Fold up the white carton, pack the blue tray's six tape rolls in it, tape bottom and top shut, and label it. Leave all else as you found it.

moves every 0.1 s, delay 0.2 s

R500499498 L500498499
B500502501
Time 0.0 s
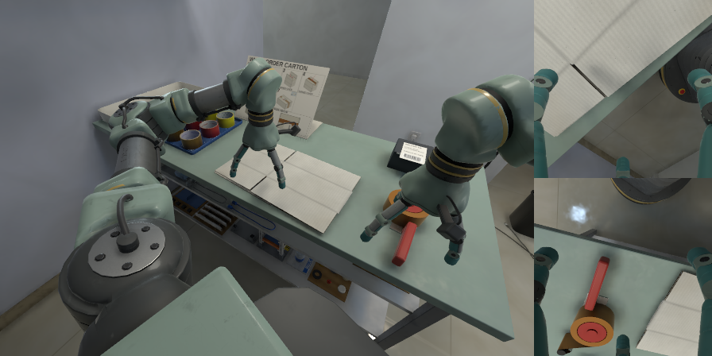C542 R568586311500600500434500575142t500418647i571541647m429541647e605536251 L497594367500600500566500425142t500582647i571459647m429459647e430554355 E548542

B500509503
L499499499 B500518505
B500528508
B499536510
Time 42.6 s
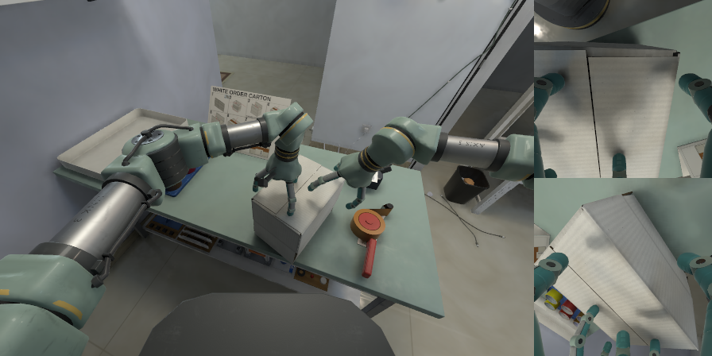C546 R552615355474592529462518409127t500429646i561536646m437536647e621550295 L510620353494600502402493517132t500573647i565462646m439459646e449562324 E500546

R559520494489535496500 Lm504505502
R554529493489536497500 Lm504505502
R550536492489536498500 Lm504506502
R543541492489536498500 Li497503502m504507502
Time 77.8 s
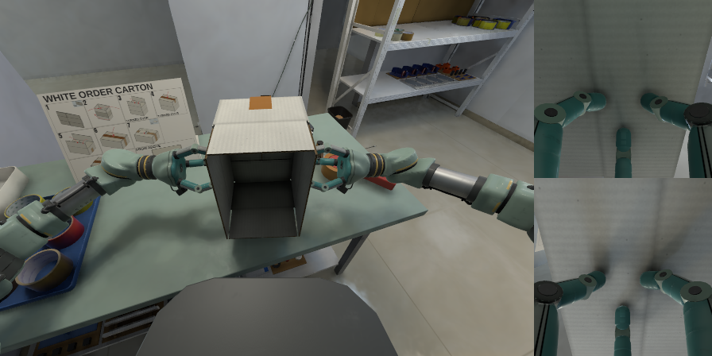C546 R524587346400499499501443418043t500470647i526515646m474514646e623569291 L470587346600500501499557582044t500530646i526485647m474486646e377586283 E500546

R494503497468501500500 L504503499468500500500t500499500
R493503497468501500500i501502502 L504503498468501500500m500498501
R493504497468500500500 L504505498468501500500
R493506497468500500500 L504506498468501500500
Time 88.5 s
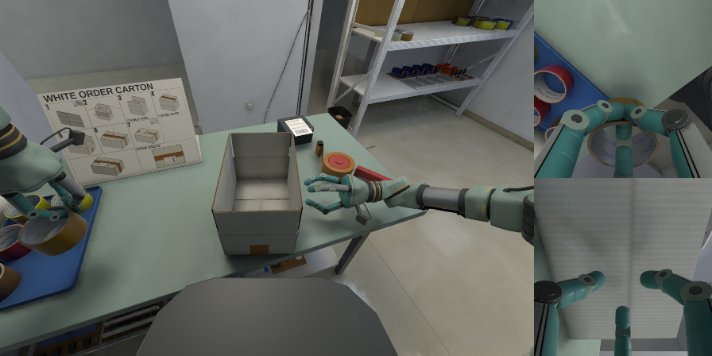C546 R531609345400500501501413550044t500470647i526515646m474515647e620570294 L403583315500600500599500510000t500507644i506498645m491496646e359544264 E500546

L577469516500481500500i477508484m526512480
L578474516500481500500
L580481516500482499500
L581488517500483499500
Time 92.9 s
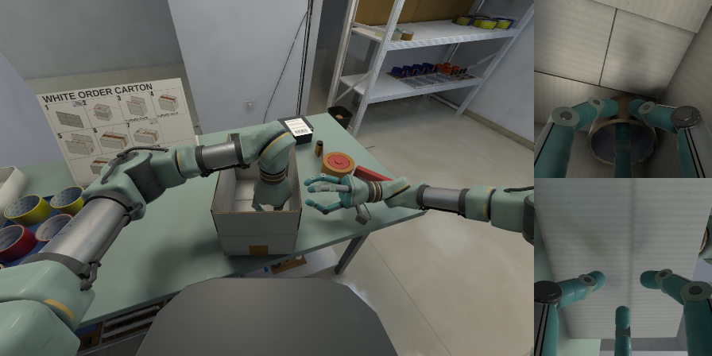C546 R531609345400500501501413550044t500470647i526515646m474515647e620569294 L504621333502600493570504571020t500518645i515492646m483491646e435572322 E500546

L491431510i501499500e498454505
L489429509
L487427507502502500500
L479431504504505500500
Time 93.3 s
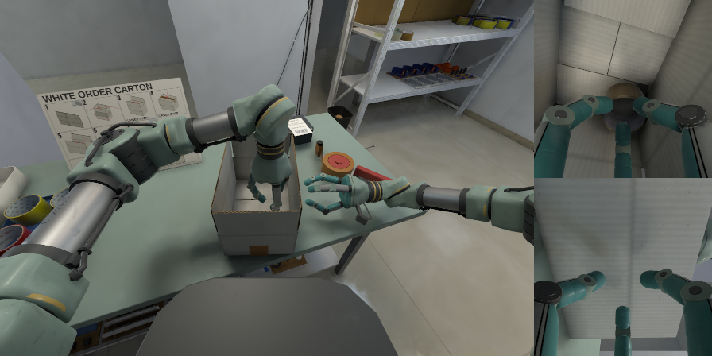C546 R531609345400500501501413550044t500470647i526515646m474515647e619569294 L502600336502600494570503572027t500522646i519490646m481489647e434555324 E500546

L468439500506509501500
L452454498505513501500
L436473496503516501500
L424488496501519500500e432491477
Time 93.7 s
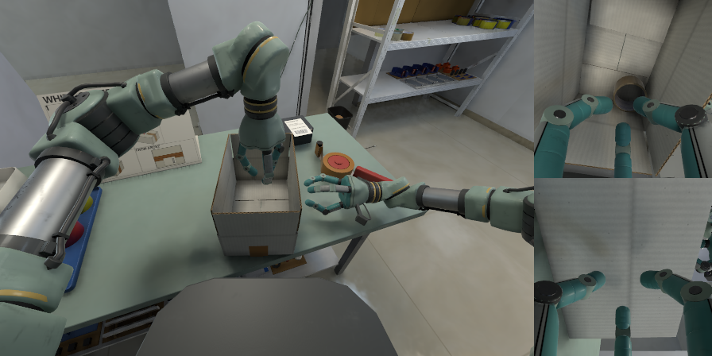C546 R531610345400499501501413550044t500470647i526515646m474515647e619570294 L495579338501600498574501567028t500522646i519489646m481489647e427539323 E500546

L419497496500520500500e428500472
L417501496500521500500
L418504495500521500500
L418506495500520500500
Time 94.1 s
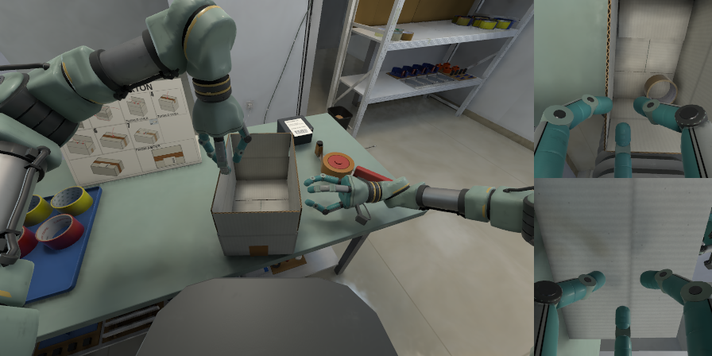C546 R531610345400500501501413550044t500470647i526515646m474515647e619570294 L475575337501600500585499553028t500522646i519489646m481489647e410536317 E500546

L418509495500520500500
L418510495500520500500
L418512495500520500500
L419514495500520501500
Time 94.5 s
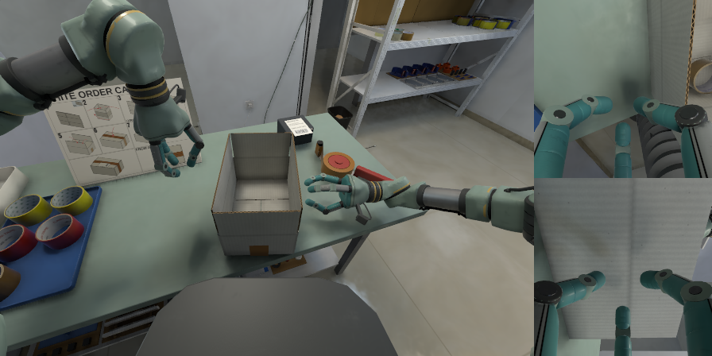C546 R531609345400500501501413550044t500470647i526515646m474515647e620569294 L446577336501600500595499530028t500522646i519489646m481489647e384536300 E500546

L420517495500520501500
L421520496500519501500
L422524496501518500500
L423528496501518500500
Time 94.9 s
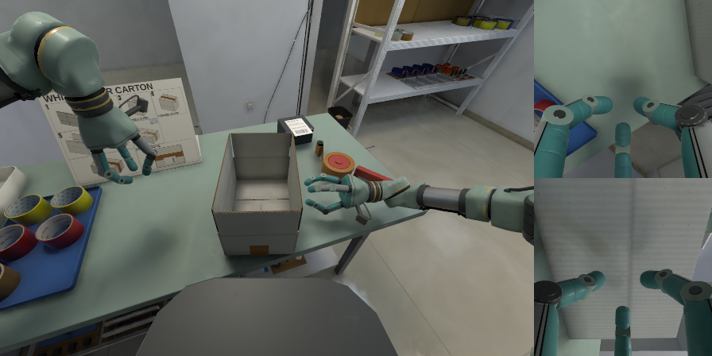C546 R531609345400500501501413550044t500470647i526515646m474515647e620569294 L420582336501600499600499508028t500522646i519489646m481489647e370538284 E500546

L424530495501518500500
L425532495500518501500
L426534495500517501500
L430539496500516501500
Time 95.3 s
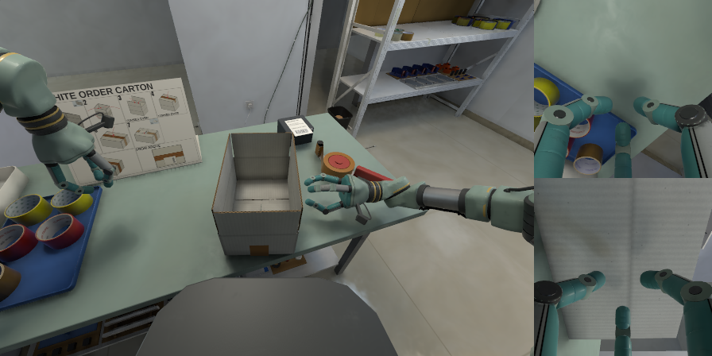C546 R531609345400500501501413550044t500470647i526515646m474515647e620569294 L395591335502600500599498488028t500522646i519489646m481489647e362542271 E500546

L434545496500515501500
L448541496500512501500
L468527497
L486512498
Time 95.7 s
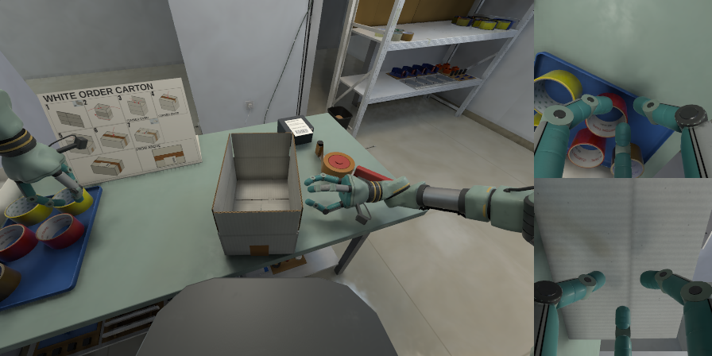C546 R531609345400500501501413550044t500470647i526515646m474515647e620569294 L373604334501600499596499471028t500522646i519489646m481489647e360547264 E500546

hold
L500499499501500500500
L501498499
hold
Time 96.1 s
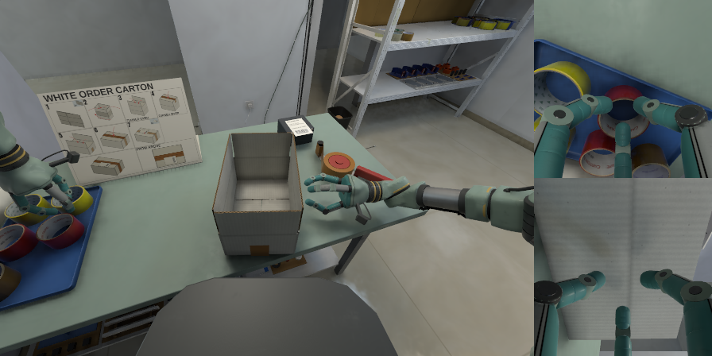C546 R531609345400500501501413550044t500470647i526515646m474515647e620569294 L367610334501600499594499467028t500522646i519489646m481489647e359548264 E500546

L501500499
L501510498
L501520498500500501500
L501526498t500495498i494504497m507504497
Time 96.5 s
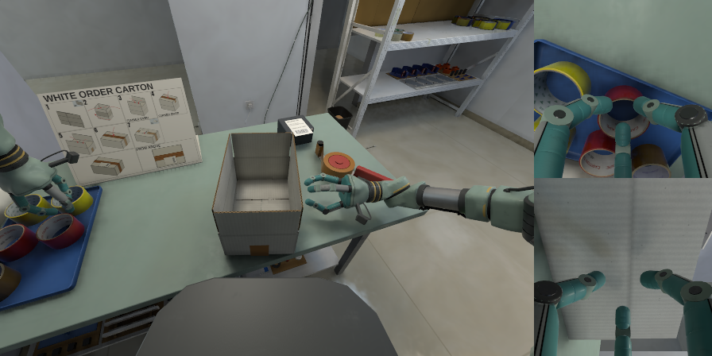C546 R531609345400500501501413550044t500470647i526515646m474515647e620569294 L367610334501600500594499467028t500522646i519489646m481489647e359548263 E500546

L501526498t500498500i498501500m501501500
L501523499t500494497i492505496m509505496
L501520499t500500501i500500501m500500501
L501513499t500498501i499501501m502501501
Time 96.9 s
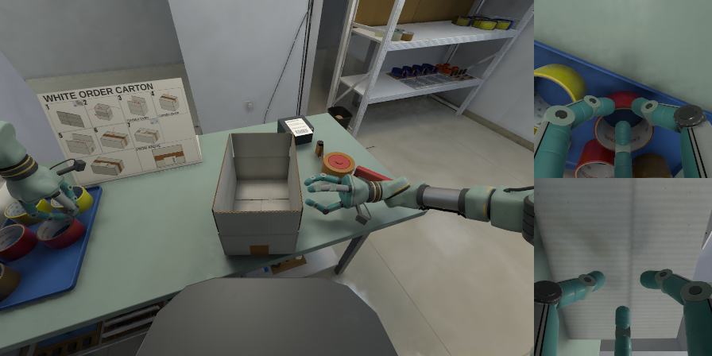C546 R531609345400500501501413550044t500470647i526515646m474515647e620569294 L367617334500600500594500467021t500519645i516491645m485491645e359550264 E500546

Li500500503
Lt500497501m502501501
Lt500496500i497502500m503502500
Lt500495500i495502500m504502500
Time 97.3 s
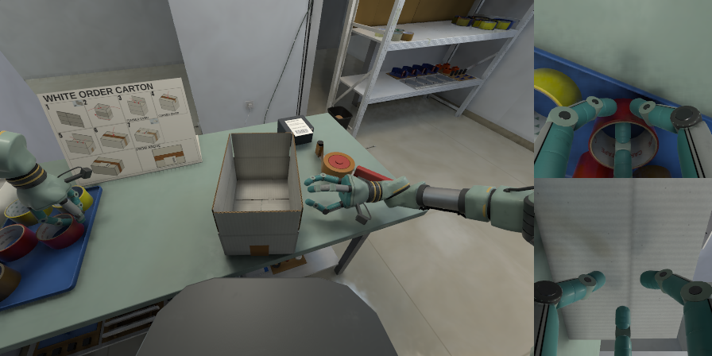C546 R531609345400500501501413550044t500470647i526515646m474515647e620569294 L367623333500600500594500467017t500517646i514492646m486492646e359552264 E500546

Lt500495500i495502500m504502500
Lt500496498i494503497m506503497
Lt500485492i481511487m519511487
Lt500478485i473516477m528517477
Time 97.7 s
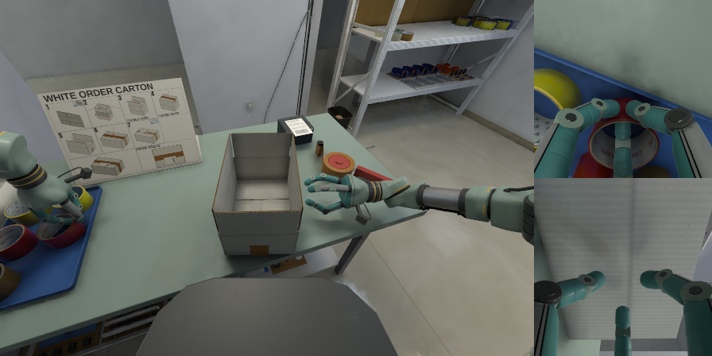C546 R531609345400500501501413550044t500470647i526515646m474515647e620569294 L367623334500600500594500467007t500511647i510494647m490494647e359552264 E500546

L501496499i475512480m527517477
L501486499t500480487m527517477
L502471499i477508482m524519478
L509451499t500482488m521521479
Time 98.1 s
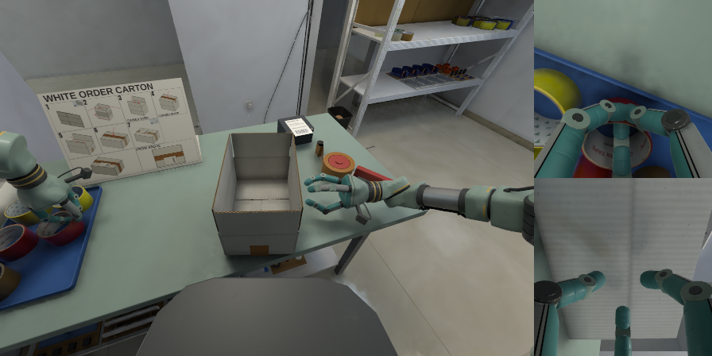C546 R531609345400500501501413550044t500470647i526515646m474515647e620569294 L367622333500600500594500467000t500506643i505503642m496492644e359552264 E500546

L519437499501499500500
L534432499501498500500
L548435499500496500500m519521480
L558441499499496500500i476505483m518521481
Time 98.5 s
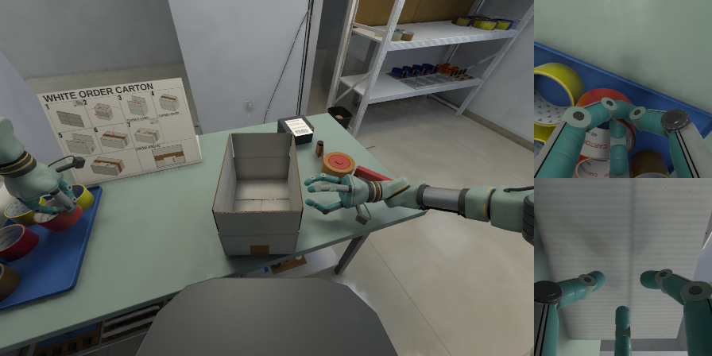C546 R531609345400500501501413550044t500470647i526515646m474515647e620569294 L370608334500600501595500467000t500506643i507505642m498492643e359547263 E500546

L564445500499495500500t500483488
L567449500500495500500
L570453500500495500500t500483489
L573457499500496500500t500483489
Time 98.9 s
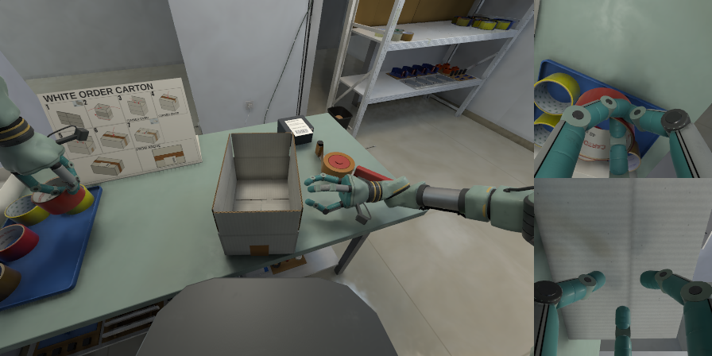C546 R531609345400500501501413550044t500470647i526515646m474515647e620570294 L385591334500600500596500471000t500506643i508505642m498492643e361543268 E500546

L575462499499496500500i475504483m517522481
L577466500499496500500
L578469500500496500500
L580475500500496500500
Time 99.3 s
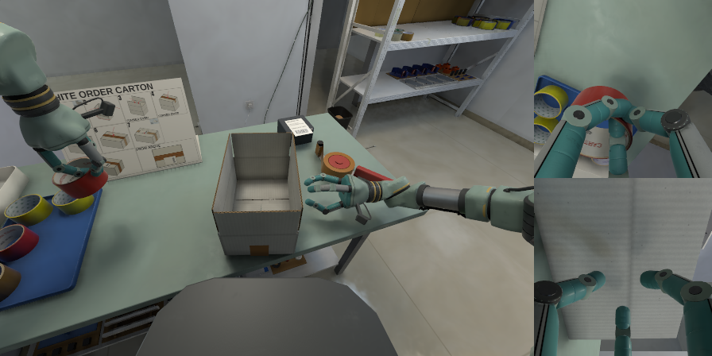C546 R531609345400500501501413550044t500470647i526515646m474515647e620570294 L408577334500600501597500476000t500506643i508507641m500492643e367536279 E500546

L581480499500496500500i474503483m516521482
L582487499500496499500t500484489
L583493499500496499500m515521483
L583497500500496499500e560501548
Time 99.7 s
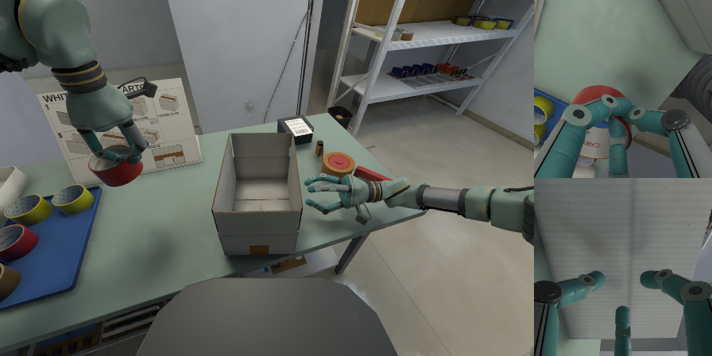C546 R531609345400500501501413550044t500470647i526515646m474515647e620569294 L433569334499600500598501481001t500506643i509507642m500492643e379530294 E500546

L583499500500496500500e566502546
L583500500e570504542
L584501500500497499500
L584502499500497499500
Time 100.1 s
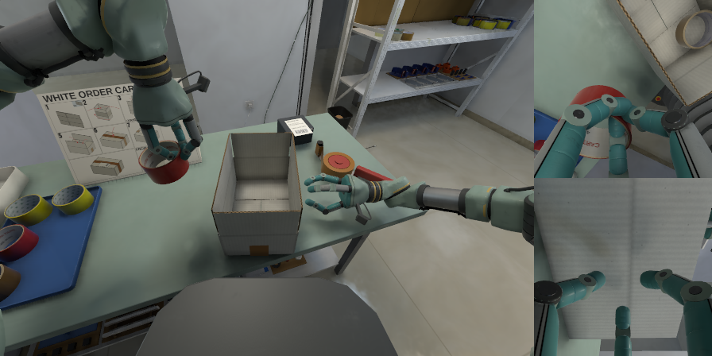C546 R531609345400500501501413550044t500470647i526515646m474515647e620569294 L463567334499600500599501486001t500506643i509507642m500492643e403528312 E500546

L579501499501497499500
L557501499
L531500499
hold
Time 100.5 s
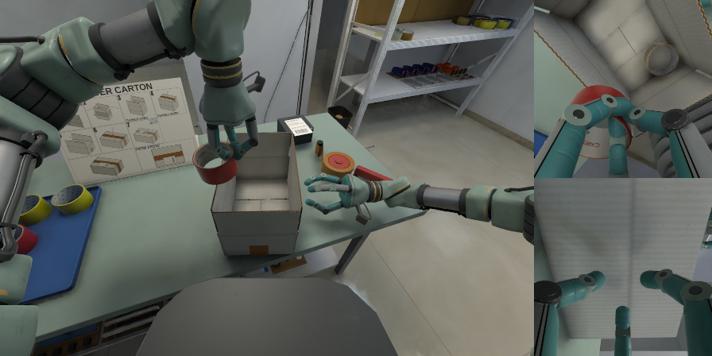C546 R531609345400499501501413550044t500470647i526515646m474515647e620569294 L490568334499600500599500489001t500506643i509507642m500492643e426528320 E500546

hold
hold
hold
Lm514522483
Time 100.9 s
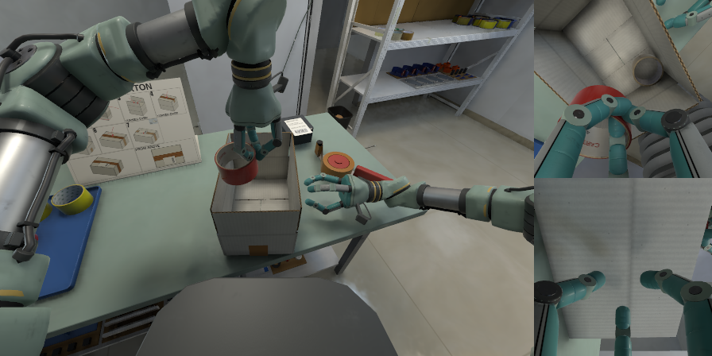C546 R531609345400500501501413550044t500470647i526515646m474515647e620569294 L495568334500600500599500489001t500506643i509507642m500492643e428528321 E500546

hold
L498499499
hold
hold
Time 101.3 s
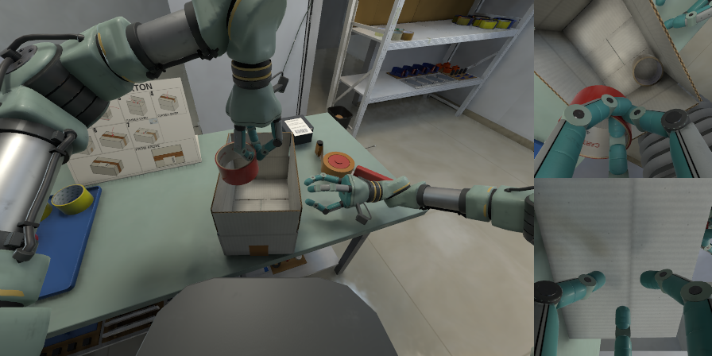C546 R531609345400499501501413550044t500470647i526515646m474515647e620569294 L495568334500600501599500489001t500506643i509507642m500492643e428528321 E500546

hold
hold
L500502498499492501500
L500505497498485501500
L500507497497479502500
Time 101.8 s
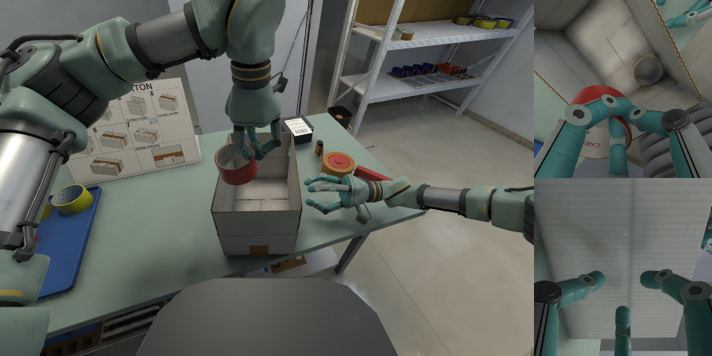C546 R531609345400500501501413550044t500470647i526515646m474515647e620569294 L494568335500600501599500489001t500506643i509507642m500492643e428528321 E500546

L500507497497477502500
L501507497497476502500
L501508496496476502500m513523483e505515504
L501508496496476502500i474502484e505516504
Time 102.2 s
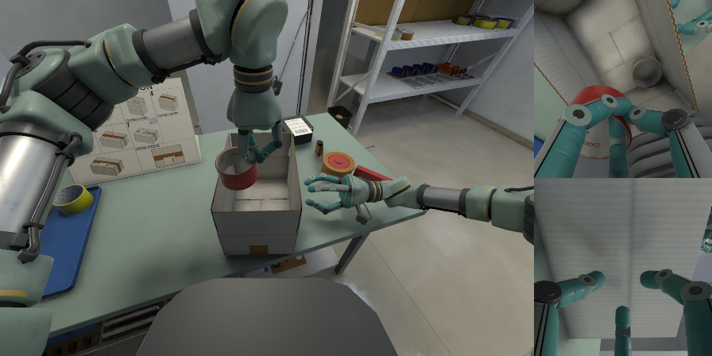C546 R531609345400500501501413550044t500470647i526515646m474515647e620569294 L495570334498600497599502511001t500506643i509507642m500492643e430531322 E500546

L500509496497476502500i474503483m514522483e505517504
L500511496497477502500
L500515496497479502500
L500530497498485501500i474502483m513523483
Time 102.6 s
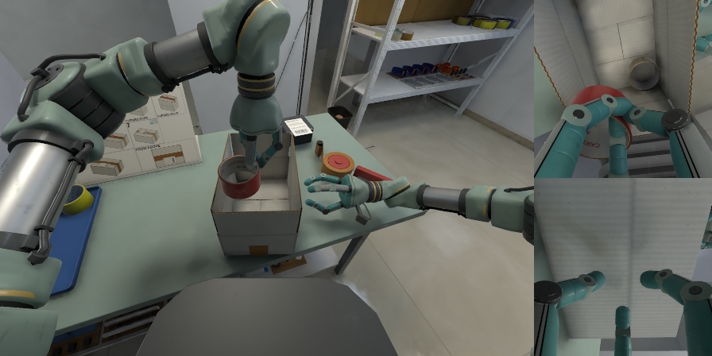C546 R531609345400500501501413550044t500470647i526515646m474515647e620569294 L495574333497600493593505537001t500506643i509507642m500492643e431536323 E500546

L499545498
L495557497m513524483
L492559497500499500500t500483489i474502484
L490558496i473503483m514522483e490547497
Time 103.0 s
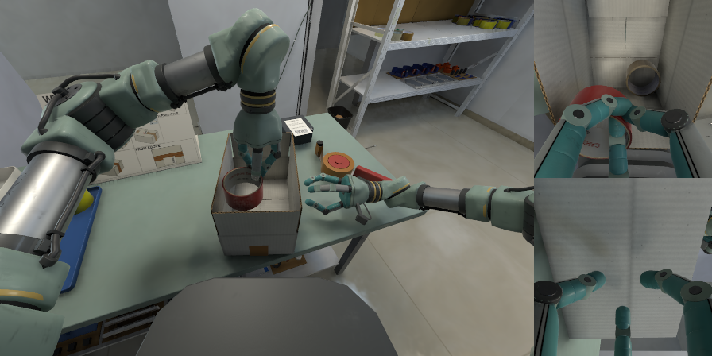C546 R531609345400500501501413550044t500470647i526515646m474515647e619569294 L495584332498599490585507552001t500506643i509507642m500492643e430547324 E500546

L490556496e490546495
L492554496
L494551497i474501484m512524483
L497546496
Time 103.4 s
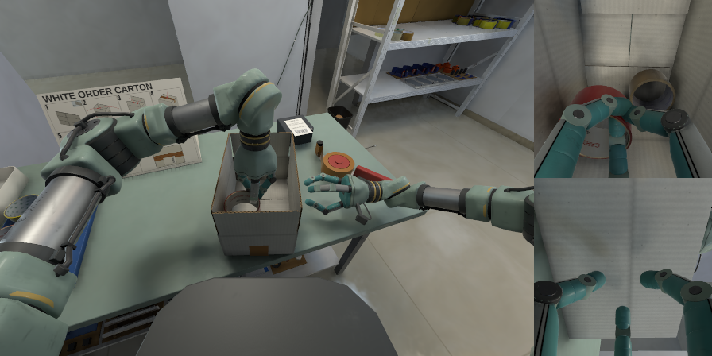C546 R531609345400500501501413550044t500470647i526515646m474515647e620569294 L493603332497599490585508552001t500506643i509507642m500492643e427561323 E500546

L499540495i474503483m514522483
L500530493
L500521492
L499511493t500484489i475501485m512524484
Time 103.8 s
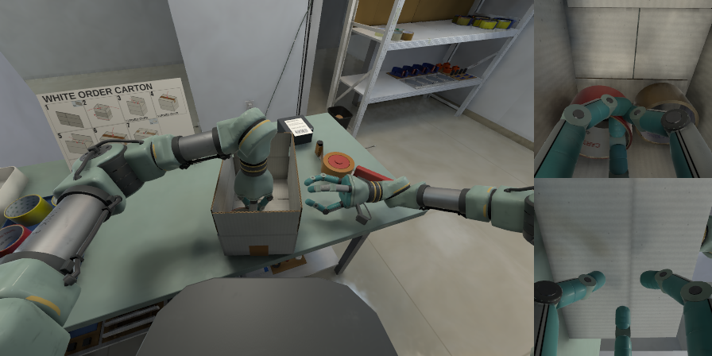C546 R531609345400500501501413550044t500470647i526515646m474515647e620569294 L492618331497599490585508552001t500506643i509507642m500492643e426571321 E500546

Li475500485m511525484
Li474503483m514522483
hold
Lt500483489
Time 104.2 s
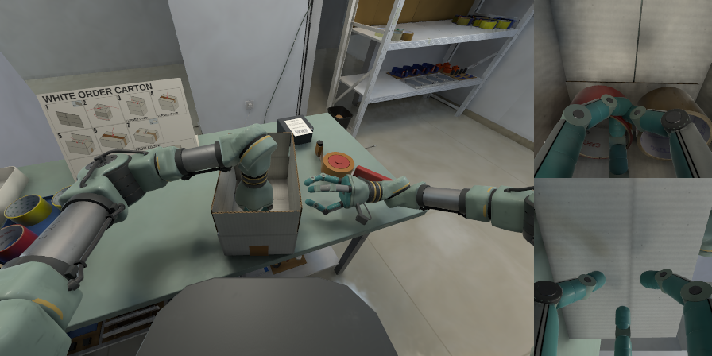C546 R531609345400500501501413550044t500470647i526515646m474515647e620569294 L492623329498599490585507552001t500506643i509507642m499492643e425573320 E500546

hold
Lt500491495i487503493m509509493
Lt500501500i499500500m501500500
Lt500502500i501499500m499500500
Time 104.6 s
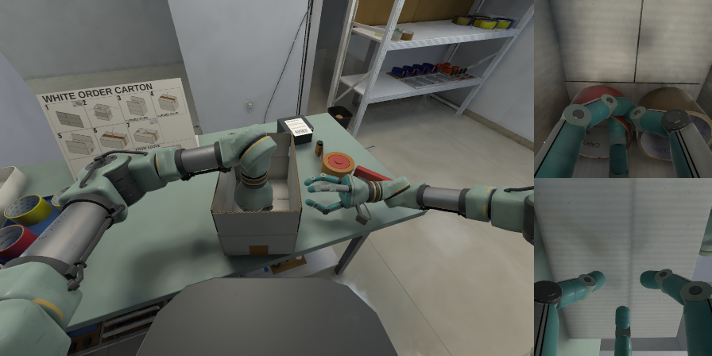C546 R531609345400500501501413550044t500470647i526515646m474515647e620569294 L492623329498599490585507552002t500506643i510507642m500492643e425573320 E500546

Lt500503500i501498500m497500500
Lt500503500i501497500m496499500
Lt500501500
hold
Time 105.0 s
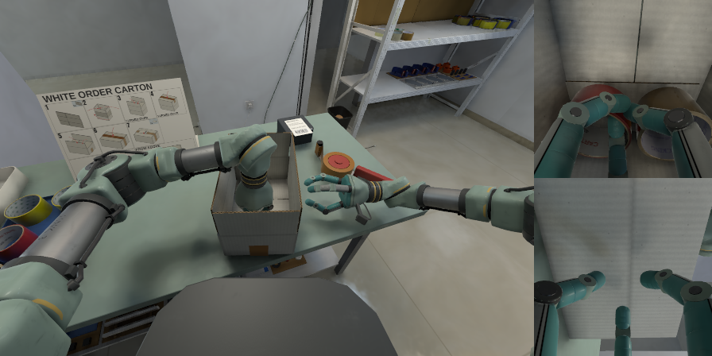C546 R531609345400500501501413550044t500470647i526515646m474515647e620569294 L492623329498599490585507552007t500509644i513507642m498490644e425573320 E500546

Lm499500500
L500492499t500508501i505493501m491498501
L500479500t500510502i507492502m488499502
L500461503t500509502i505488503m488500502e503477506
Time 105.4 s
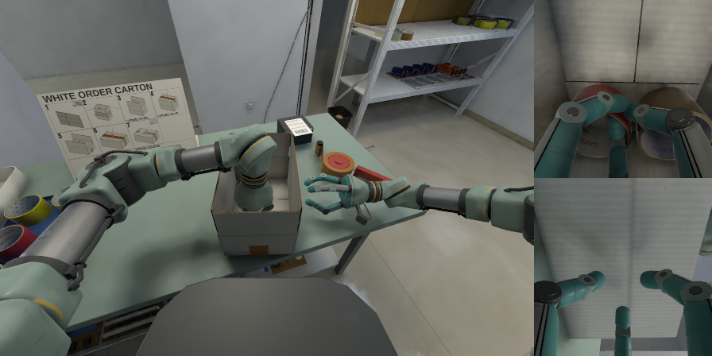C546 R531609345400500501501413550044t500470647i526515646m474515647e620569294 L492622329497599490585508552010t500511644i515504643m494489644e425573320 E500546

L501446507t500505502i504491503
L502436511t500503501i500491502m496500501
L502431513
L501431512501505500500
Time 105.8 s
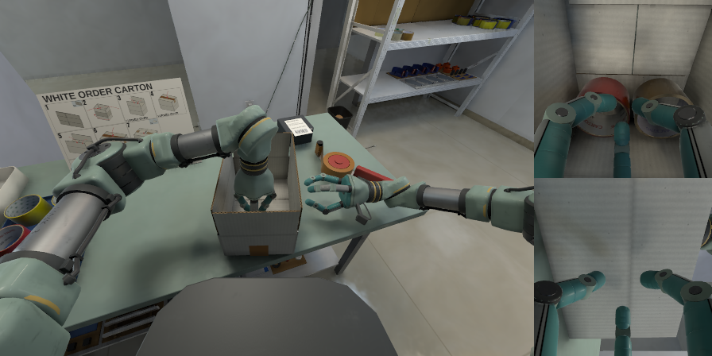C546 R531609345400500501501413550044t500470647i526515646m474515647e620569294 L493608331498599490585507552026t500521646i520492646m483489646e427563322 E500546

L498434510502513499500t500501500
L492440507504525498500m499500500e496451498
L485447504506537496500
L472457502507534496500
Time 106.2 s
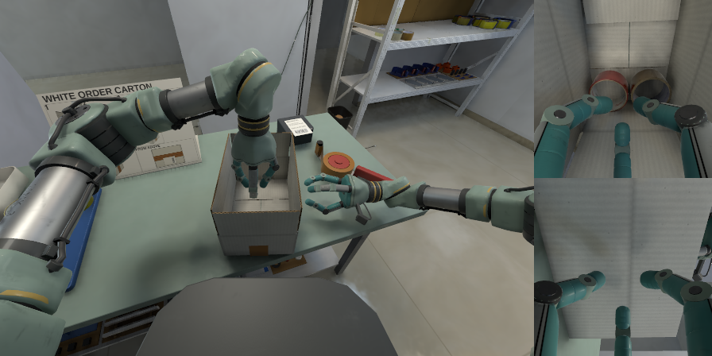C546 R531609345400499501501413550044t500470647i526515646m474515647e620569294 L493589335497600491589506545027t500522646i519489646m482489646e428549324 E500546

L459467501506517497500
L443479502504493499500
L431488503502474499500
L422495504501463500500
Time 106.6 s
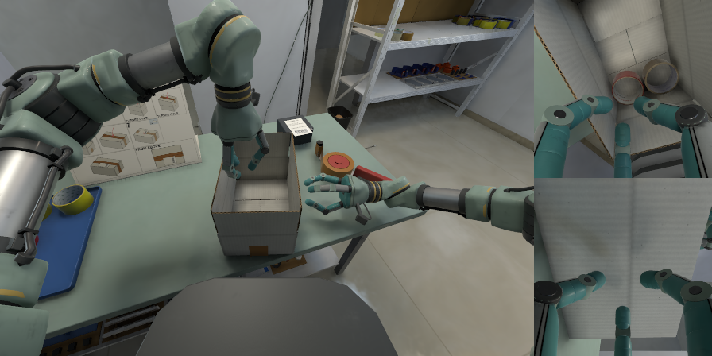C546 R531609345400500501501413550044t500470647i526515646m474515647e619569294 L482575336500600499598500519028t500522646i519489646m481489646e416536320 E500546

L418498504500459500500e438510469
L417501504500457500500e441512466
L417503504500457500500e445509463
L418505504500458501500e448505460
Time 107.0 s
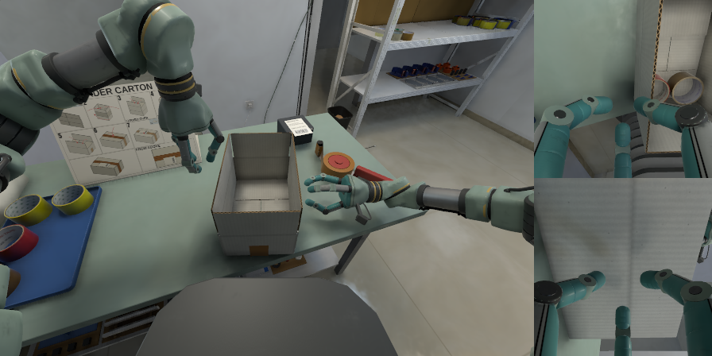C546 R531609345400500501501413550044t500470647i526515646m474515647e620569294 L457574338500600500582500558028t500522646i519489646m481489646e396538310 E500546

L418506504500458501500e453503459
L418508504500459501500e458505459
L418509504500459500500e464508462
L418511504500459500500
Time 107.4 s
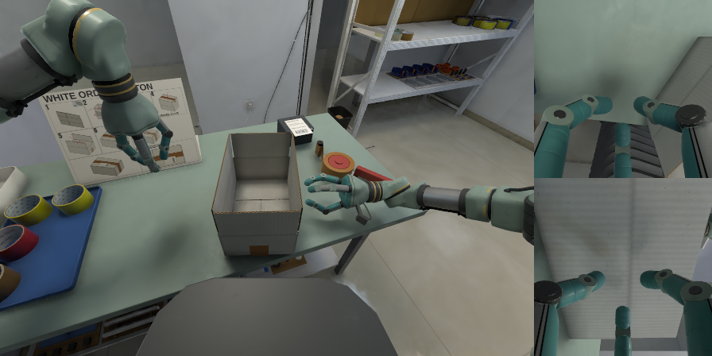C546 R531609345400500501501413550044t500470647i526515646m474515647e620569294 L431577341500600500546500589028t500522646i519489646m481489646e380540297 E500546

L418512504500459500500
L419514503500459501500
L420517503500461501500
L421521503500462501500
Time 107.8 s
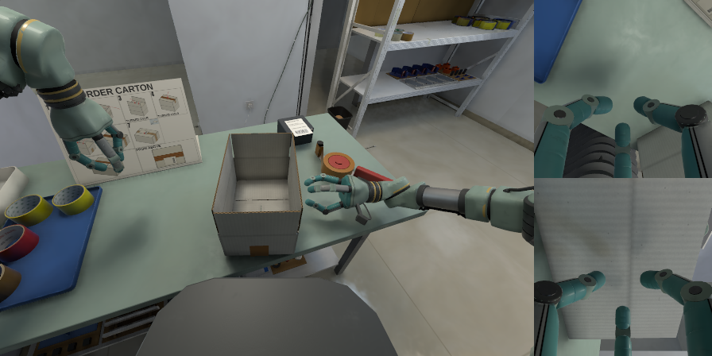C546 R531610345400500501501413550044t500470647i526515646m474515647e620570294 L404581343501600500502500600028t500522646i519489646m481489646e370543285 E500546

L422523504500463501500
L422526504500463501500
L423526504500464501500
L423528503500464501500
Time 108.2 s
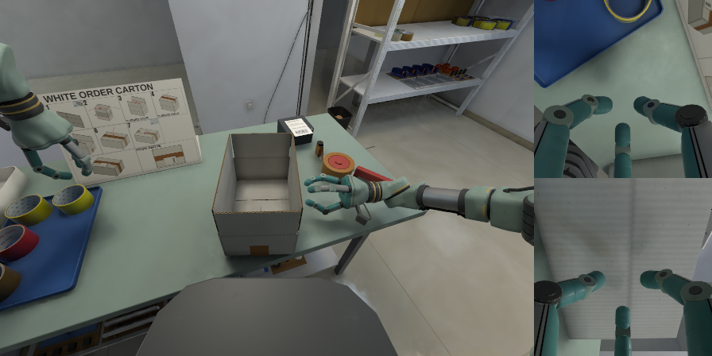C546 R531610345400500501501413550044t500470647i526515646m474515647e620570294 L379588344501600499461501592028t500522646i519489646m481489646e365547277 E500546

L425530503501465501500
L428535503501466501500
L432542504501469501500
L447539503500476501500
